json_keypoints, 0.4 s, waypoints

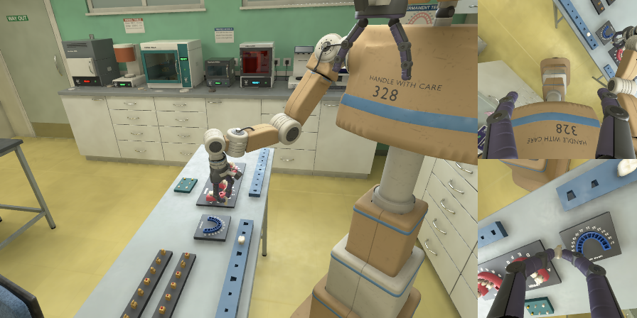R 396 -426 103, -14 -2 -99, 96 22 -14, 7, tips 0 -11 145, 0 12 146. L 281 -44 575, 0 0 -100, 0 -100 0, 126, tips 0 75 146, 0 -74 147. Base. Camera 880 217 679, -58 -67 -46, -75 67 -3
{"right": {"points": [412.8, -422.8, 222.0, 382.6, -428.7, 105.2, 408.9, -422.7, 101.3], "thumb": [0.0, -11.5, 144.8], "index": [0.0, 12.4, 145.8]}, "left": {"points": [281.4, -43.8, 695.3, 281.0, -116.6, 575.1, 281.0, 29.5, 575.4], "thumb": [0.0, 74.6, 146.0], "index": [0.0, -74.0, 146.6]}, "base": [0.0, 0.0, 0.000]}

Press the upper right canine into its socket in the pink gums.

{"right": {"points": [367.2, -485.6, 222.1, 351.6, -506.7, 104.6, 363.3, -490.7, 101.9], "thumb": [0.0, 13.0, 129.8], "index": [0.0, -25.0, 121.3]}, "left": {"points": [281.8, -44.2, 695.3, 281.5, -117.0, 575.1, 281.4, 29.1, 575.4]}, "base": [-0.5, -0.1, 0.000]}
